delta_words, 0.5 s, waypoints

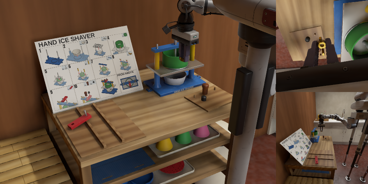R 176 551 1314, -1 100 0, -57 0 82, 17. Camera 740, -1 47 88, 100 2 0

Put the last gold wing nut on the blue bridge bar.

R left 90 up 55 away 77 tipright 1 close 17
